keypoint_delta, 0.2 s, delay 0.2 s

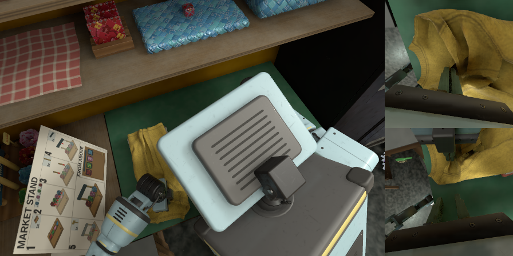R -11 888 261, -34 93 -12, -35 -1 94, 28. L -139 957 241, 12 99 3, -10 -2 99, 3. Base. Camera 980, -3 86 52, 100 4 0

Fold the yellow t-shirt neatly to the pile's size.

R486546478440464486445464471 L490501499518496506518496497 B500500500
